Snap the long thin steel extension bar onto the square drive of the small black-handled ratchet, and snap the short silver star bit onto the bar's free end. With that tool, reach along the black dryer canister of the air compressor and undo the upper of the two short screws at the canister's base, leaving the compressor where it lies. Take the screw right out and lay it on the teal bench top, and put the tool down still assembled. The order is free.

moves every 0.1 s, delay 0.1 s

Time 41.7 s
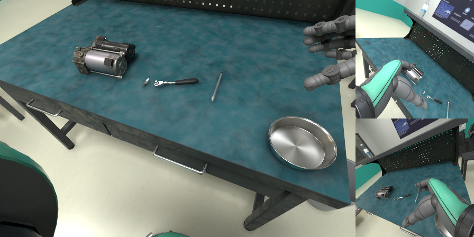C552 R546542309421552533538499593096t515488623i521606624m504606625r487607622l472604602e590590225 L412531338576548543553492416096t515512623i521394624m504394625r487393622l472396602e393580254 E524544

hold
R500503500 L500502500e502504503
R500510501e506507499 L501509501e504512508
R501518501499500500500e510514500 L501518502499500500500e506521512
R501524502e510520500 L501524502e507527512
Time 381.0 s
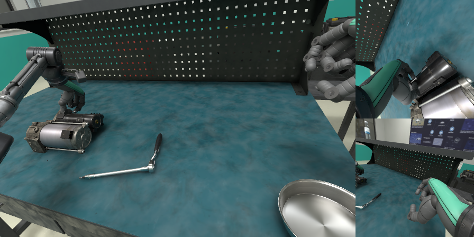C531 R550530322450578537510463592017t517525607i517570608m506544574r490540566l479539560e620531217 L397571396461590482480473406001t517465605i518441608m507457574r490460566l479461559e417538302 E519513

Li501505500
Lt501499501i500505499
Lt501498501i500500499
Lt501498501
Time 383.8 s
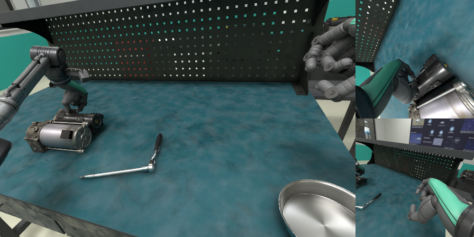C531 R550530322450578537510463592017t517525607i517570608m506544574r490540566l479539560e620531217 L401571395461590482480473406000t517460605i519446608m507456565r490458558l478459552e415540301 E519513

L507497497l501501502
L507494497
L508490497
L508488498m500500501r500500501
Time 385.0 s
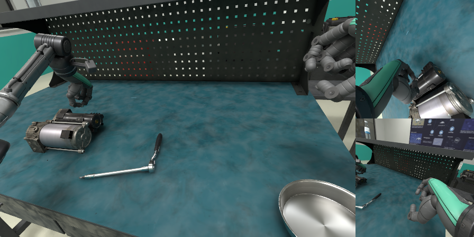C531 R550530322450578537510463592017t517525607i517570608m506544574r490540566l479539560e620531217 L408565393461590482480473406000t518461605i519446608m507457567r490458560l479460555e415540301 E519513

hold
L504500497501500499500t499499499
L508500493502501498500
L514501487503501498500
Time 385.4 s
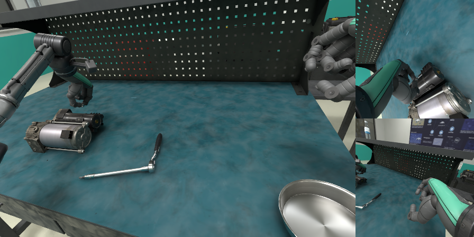C531 R550530322450578537510463592017t517525607i517570608m506544574r490540566l479539560e620531217 L410565392462591483480474406000t517461605i519446608m507457567r490458560l479460555e412542300 E519513

L520501482504500497500t500499500
L525501479505500496500
L526501477506501496500t501498500
L527501477506501496500i501503499r500500499l500500499
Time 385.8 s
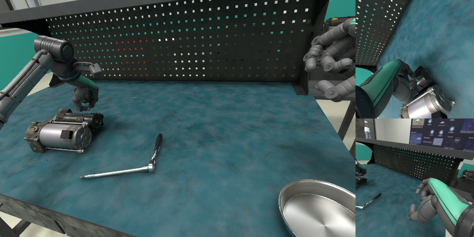C531 R550530322450578537510463592017t517525607i517570608m506544574r490540566l479539560e620531217 L419566385466593490478482404000t517461605i519446608m507457567r490458560l479460555e405547295 E519513

L527501477505501496500t501497499m500499499
L527501477505501496500i501504498m500499498r500499498l500499498e483503486
L527502478506500496500t500496498m500500497r500499498
L525504479505500496500m500500497r500499497l500499498
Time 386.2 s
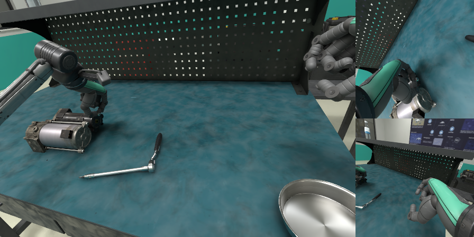C531 R550530322450578537510463592017t517525607i517570608m506544574r490540566l479539560e620531217 L430566375470595500476492403000t517460605i519446608m507456566r490458559l478459553e397551288 E519513

L522505481504501496500
L516510486503501497500t501496498m500499498
L510516491502500498500t501497499i500503499
L505520495
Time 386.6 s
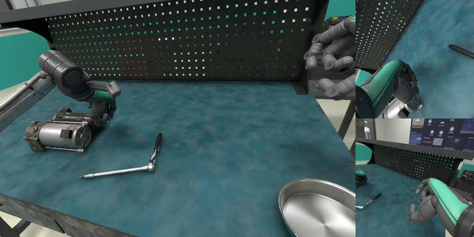C531 R550530322450578537510463592017t517525607i517570608m506544574r490540566l479539560e620531217 L439570368475597506475499403000t517460605i519447608m507455563r490458557l478459552e392552283 E519513

L501523497t501499499i500501499m500500502r500500501l501500501
L500524498i500501499m500501503r500501502l501501502
L501523498m500501504r500501503
L501522498t500498499l500501502
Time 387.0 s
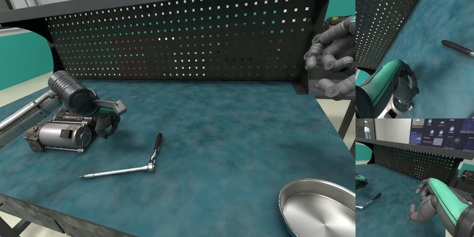C531 R550530322450578537510463592017t517525607i517570608m506544574r490540566l479539560e620531217 L440580367475597506475500403000t517460605i519446608m507456565r490458558l479459553e390553280 E519513

L501520498
L500515499
L500509499
L500504499
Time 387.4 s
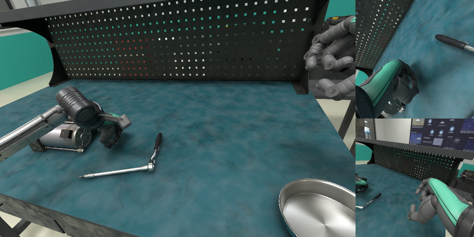C531 R550530322450578537510463592017t517525607i517570608m506544574r490540566l479539560e620531217 L440588366475597506475500403000t517460605i519446608m507456567r490459560l478460554e389555279 E519513

L500501500
hold
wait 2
L500501500
L500504500
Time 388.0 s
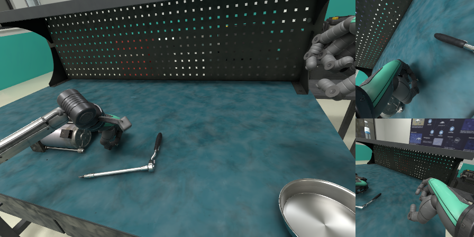C531 R550530322450578537510463592017t517525607i517570608m506544574r490540566l479539560e620531217 L440589366475597506475500403000t517460605i519446608m507456567r490459560l478460554e389555278 E519513

L500505499
L500505499
L500506500
L500498500
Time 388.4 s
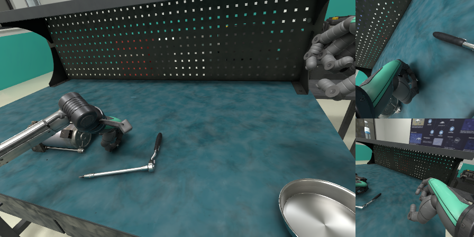C531 R550530322450578537510463592017t517525607i517570608m506544574r490540566l479539560e620531217 L440590367475597506475500403000t517460605i519446608m507456567r490459560l478460554e388555278 E519513

hold
hold
hold
hold
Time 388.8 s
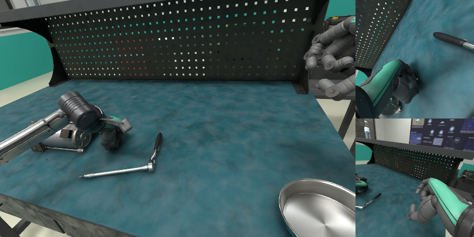C531 R550530322450578537510463592017t517525607i517570608m506544574r490540566l479539560e620531217 L440590366475597506475500403000t517460605i519446608m507456567r490459560l478460554e388555278 E519513

hold
Lt500499500i500501500
Lt499500500i500501500
Lt500501500i500499500
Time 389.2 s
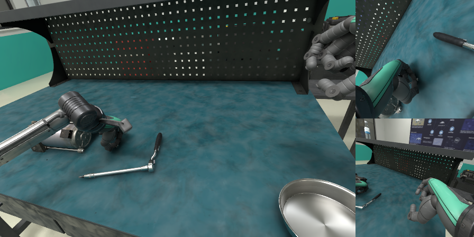C531 R550530322450578537510463592017t517525607i517570608m506544574r490540566l479539560e620531217 L440590366475597506475500403000t517460605i519446608m507456567r490459560l478460554e388555278 E519513

Lt500502500i500498500
Lt501503500i500497500
Lt500506501i499494500m500500502r500500502l500500501
Lt501510502i499490500m500500504l501501502
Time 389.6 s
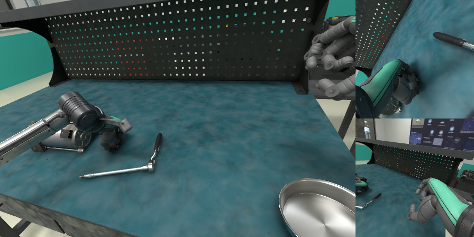C531 R550530322450578537510463592017t517525607i517570608m506544574r490540566l479539560e620531217 L440590366475597506475500403000t517463605i519443608m507456567r490459560l478460554e389555278 E519513

Lm499500505l501501503
Lm499500505r500500502l501501503
Lt500502500r500500502l500500502
Lr500500502l500500502
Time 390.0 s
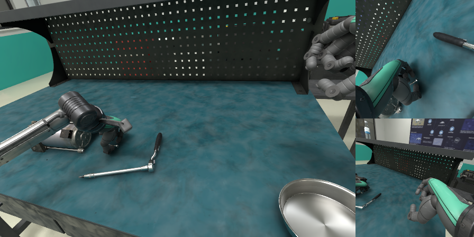C531 R550530322450578537510463592017t517525607i517570608m506544574r490540566l479539560e620531217 L440590366475597506475500403011t517471607i518434608m506456573r490459563l479461557e389555278 E519513

Lt500500499m500500501r500500502
hold
Lr500501501l500500501
L500498500r500501501
L500496500
L500493499
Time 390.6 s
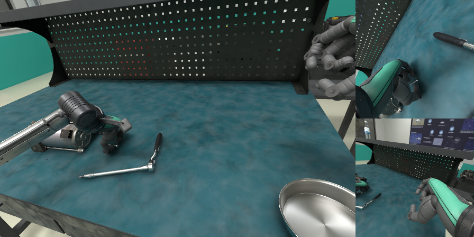C531 R550530322450578537510463592017t517525607i517570608m506544574r490540566l479539560e620531217 L440589366475597506475500403011t517471606i518434608m506456574r490459565l478461560e389555278 E519513

L500490499
L500486500501500500500
L501482499502500499500
L503477498504500499500
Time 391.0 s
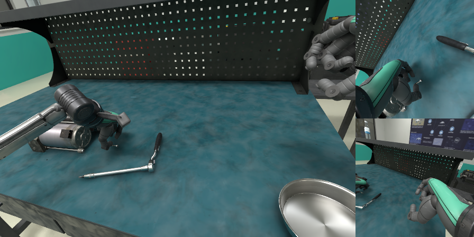C531 R550530322450578537510463592017t517525607i517570608m506544574r490540566l479539560e620531217 L440585366476597507475501403011t517471606i518434608m506456574r490460566l478461560e389555279 E519513

L506474497508500498500
L508471496511500496500
L509469494512500496500
L509469494513500496500
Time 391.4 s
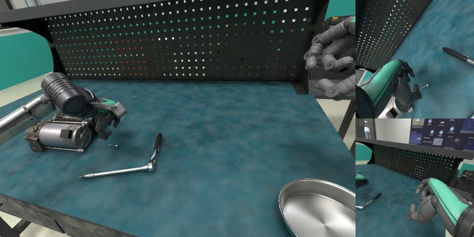C531 R550530322450578537510463592017t517525607i517570608m506544574r490540566l479539560e620531217 L443573365480596520475514404011t517471606i518434608m506456574r490460566l478461560e387552277 E519513

L508471495512500496500
L507477496510500497500
L505483497507500497500
L502490498504500498500
